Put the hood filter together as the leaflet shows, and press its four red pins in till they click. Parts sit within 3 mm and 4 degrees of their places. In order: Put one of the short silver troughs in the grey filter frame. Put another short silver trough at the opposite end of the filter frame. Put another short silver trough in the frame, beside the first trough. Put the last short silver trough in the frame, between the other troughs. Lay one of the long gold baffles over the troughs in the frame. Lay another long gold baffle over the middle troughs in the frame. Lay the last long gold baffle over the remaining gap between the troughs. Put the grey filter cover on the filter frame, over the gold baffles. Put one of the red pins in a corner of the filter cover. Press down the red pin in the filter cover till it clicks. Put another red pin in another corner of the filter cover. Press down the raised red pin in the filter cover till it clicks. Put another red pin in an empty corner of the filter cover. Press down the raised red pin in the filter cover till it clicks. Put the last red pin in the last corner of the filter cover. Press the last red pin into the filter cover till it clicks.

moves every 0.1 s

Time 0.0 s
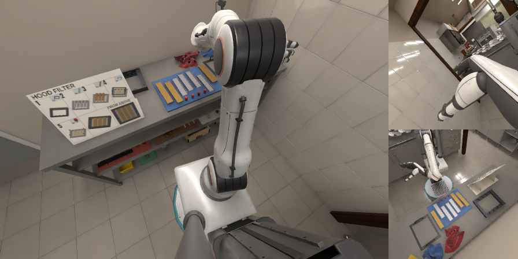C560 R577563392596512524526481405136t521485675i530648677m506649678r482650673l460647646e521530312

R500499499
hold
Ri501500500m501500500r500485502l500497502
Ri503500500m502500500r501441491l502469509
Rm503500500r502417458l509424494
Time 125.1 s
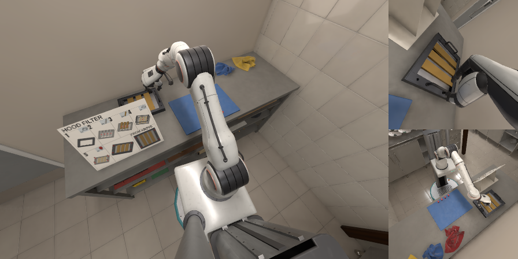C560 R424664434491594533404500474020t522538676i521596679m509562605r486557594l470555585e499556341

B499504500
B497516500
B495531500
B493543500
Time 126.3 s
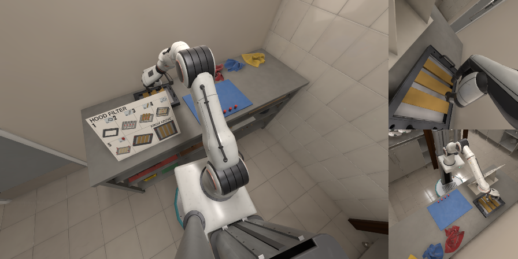C560 R424664434491594533404500474020t522538676i521596679m509562605r486557594l470555585e499556341

hold
hold
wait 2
Rt500499501i500501500
Rt499489502i499513502
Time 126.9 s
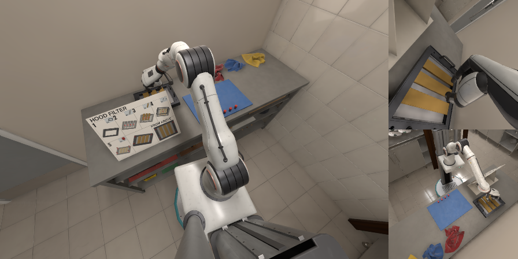C560 R424664434491594533404500474020t522538677i522596679m509562605r486557594l470555585e499556341

Rt500471503i499531502
Rt501460501i500542499
Rt501461496i501536495
Rt500475496
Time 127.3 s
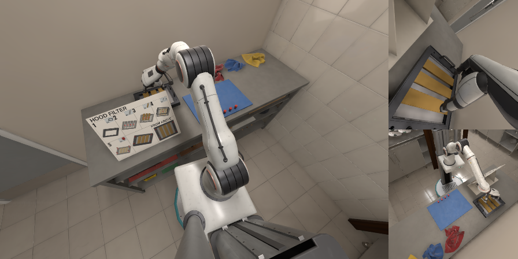C560 R424664434491594533404500474084t522496678i521641678m509562605r486557594l470555585e499556341

hold
hold
hold
hold
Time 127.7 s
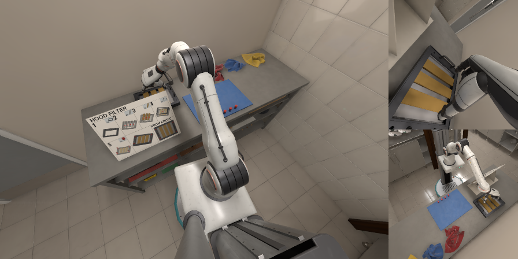C560 R424664434491594533404500474099t522484675i522648676m509562605r486557594l470555585e499556341

R507499498t500509502i500489502
R515499497500501500500t500515502i500484502
R528499496500502500500t500516501i500484501
R540499494500502500500t500511500i500487500
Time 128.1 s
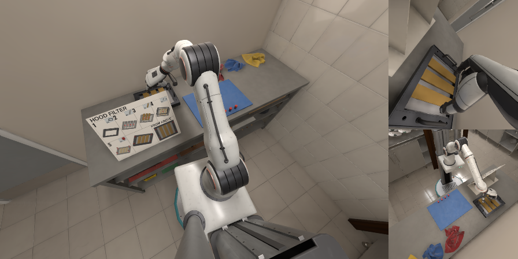C560 R433665432492594534403500475073t522501677i522630678m509562605r486557594l470555585e502553340

R548499493500503500500t500510499i500488500
R551499492500504500500t500512500i500487500
R552499492499505500500t500512500i500487497
R554500492499505500500t500511500i500488490
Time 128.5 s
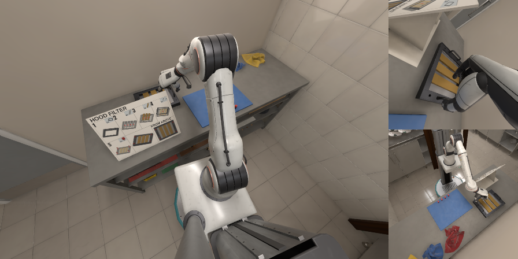C560 R455664430493594534402499482050t522515677i522612676m509562605r486557594l470555585e511546335

R553500492499505499500t500509495i501488481
R553500491499505499500t500509489i502489483
R553499492499506499500t500509484i502490490
R552500492499506499500t500504491i502490498
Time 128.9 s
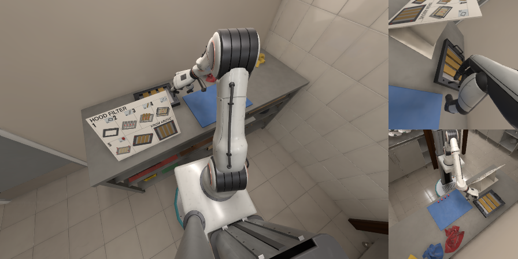C560 R479664427495594535401499490030t522528663i524597657m509562605r486557594l470555585e521541331

R552500492499506499500t501506489i500495500
R552499492500506499500t502510493i500496500
R553499492500507499500t502511495
R553500492499507499500t501508499
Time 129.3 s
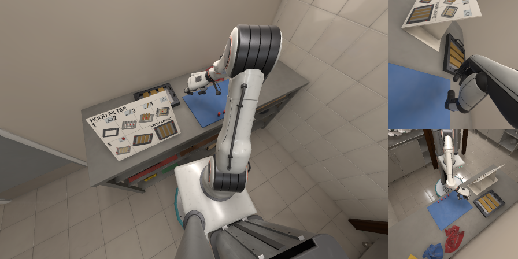C560 R502664423499594535400499500016t524539655i524592657m509562605r486557594l470555585e529537327

R552500492499506499500t499495501i500498499
R553499492499506499500t500498498i501495498m500500497r500501497l500501498
R553500492499506498500t501503499i500499500m500501500r500501500l500501500
R552500492499506498500t501504499i500499500m500500501
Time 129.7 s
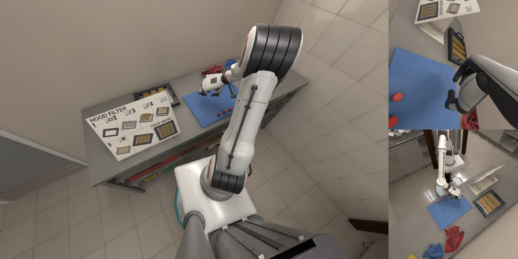C560 R525665420502594534400499508015t524540654i525590656m509562604r486558593l470556584e537536324

R552500492499506499500t500506499i500497499m500500498r500500498l501500498
R552499492499506499500t500502500i500501500m500500501r500499501l500499500
R553500492500505499500
R552500492500505499500l500500502
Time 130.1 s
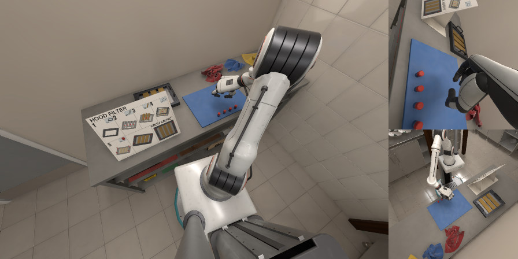C560 R548665417504594534401499517012t524542654i525591656m509562605r486557594l469555584e545537322

R553500492499505499500
R551501493499504499500
R547510493499503499500
R539521494500503498500
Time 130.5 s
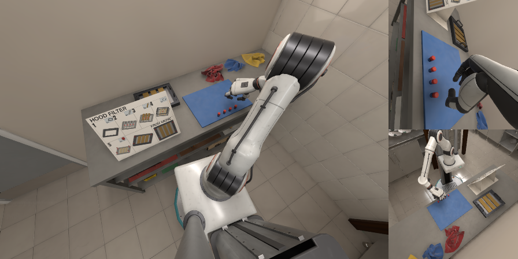C560 R570668414506594533402499522013t524542654i525591656m509562605r486557594l470556585e554540322

R524530497500502498500
R508533499
R500526500
R498514499
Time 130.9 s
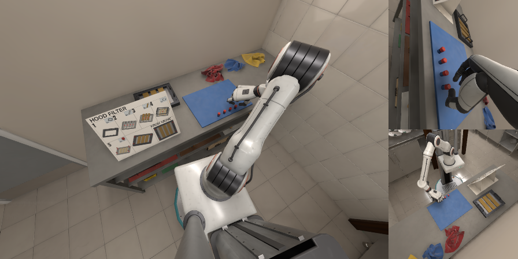C560 R574680414507594533403500523013t524542654i525591656m509562605r486557594l470556585e560547327

R499505499
R499502499500500500500
hold
hold
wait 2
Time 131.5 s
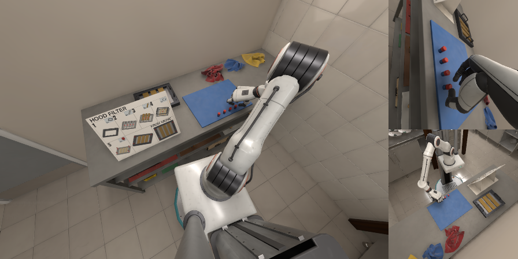C560 R574681414507594533403500523013t524542654i525591656m509562605r486557594l470556585e561547328

hold
R498500500
hold
hold
hold
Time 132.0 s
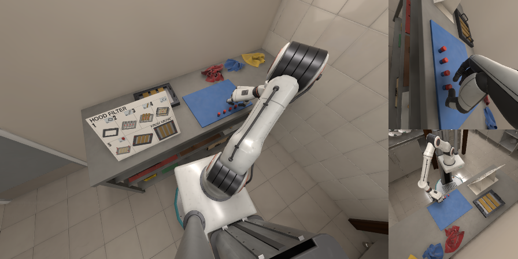C560 R574681414508594533403500523013t524542654i525591656m509562605r486557594l470556585e561547328

R500504500
R501510501
R501512502
R500509501
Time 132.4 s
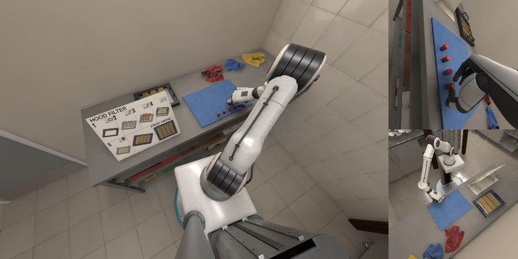C560 R574685415507594532403500523013t524542654i525591656m509562605r486557594l470556585e562550330

R500504500
R500501500
hold
R499500499
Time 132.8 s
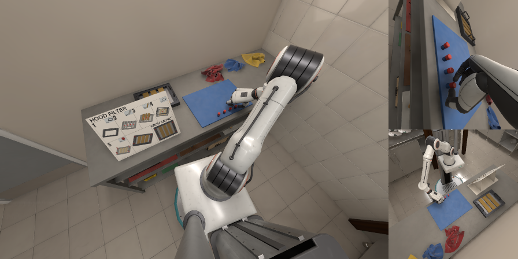C560 R574687415507594533403500523013t524542654i525591656m509562605r486557594l470556585e563551331

hold
hold
R500499498t500503500i500498500
Rt500505500i500495500
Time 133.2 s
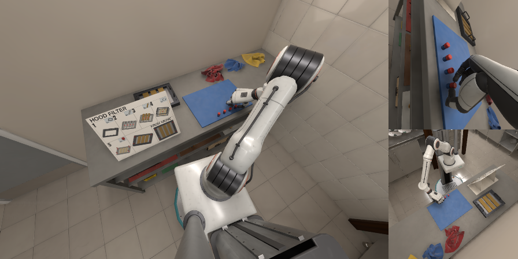C560 R574687415508594533403500523011t524544654i525590656m509562605r486557594l470556585e563551331

hold
R500499499t500503500i500495500
Ri501495500
Rt500502500i501495500
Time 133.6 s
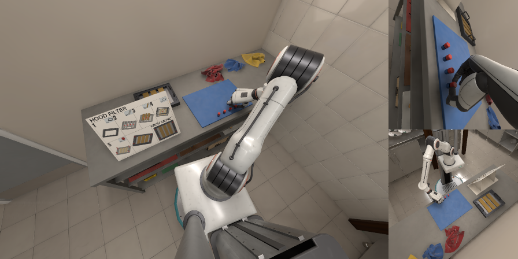C560 R575687415507594533403500523005t524547655i525585657m509562605r486557594l470556585e563551331

Rt500501499i500497498r500501499l500500499
Rt501507496i501493495m500500496r500500496l501500497
Rt502513494i503488493m500499495r500500496l501501496
Rt502514494i503487494m500500495r500500496l501501496
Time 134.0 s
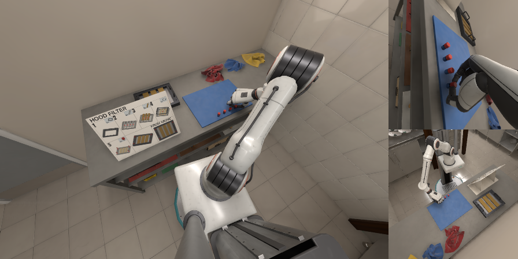C560 R575687415507594533403500523002t525548653i527583655m509561601r486557590l470556581e563551331

Rt502515494i502486494m500500495r500500496l501501496
R499498499m500500496r500500496
R499492499m500500496r500501496l500501497
R499484499m500500496r499501496l500501497
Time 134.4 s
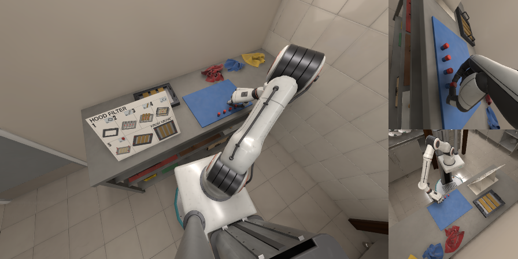C560 R574685415508594533403500523002t525549654i526583656m509562595r486557585l470558577e562550330

R497471499m500500496r499501496l500501497
R492462501m500500496r499501496l500501497
R476466506500499500500
R459477510500498500500m500502498r500502498l500501498
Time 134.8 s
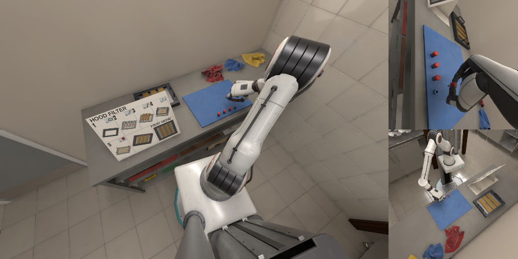C560 R567671417507594533402500522002t525549654i526583656m509562591r486558581l469559573e556543325

R451489513500498500500
R448497514500498500500
R447500514500497500500m500501499r499502499
R447499514501497501500
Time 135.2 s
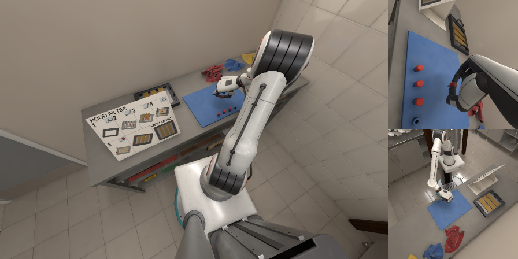C560 R544670423507594533402501519003t525549654i526583656m509564589r486560580l469560572e546540326

R447499514501497501500
R448499514501497501500
R447499514501497501500
R448499513501497501500
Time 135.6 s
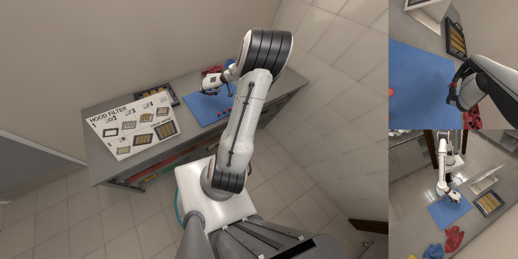C560 R521669429506594533401501515003t525549654i526583656m509564589r485561580l469560572e538540330

R448500513501496501500
R448500514501496501500
R448499513501496501500
R448499512502496501500
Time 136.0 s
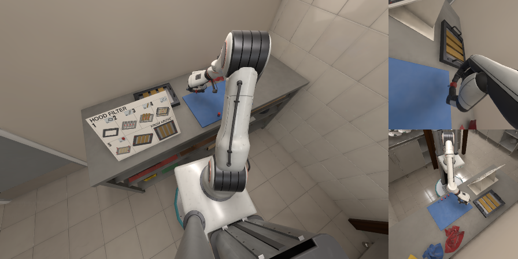C560 R498669435504594534400501509003t525549654i526583656m509564589r485561580l469560572e529543334

R448499511501496501500
R447499512501496501500
R447499512501496501500
R448500511501496501500
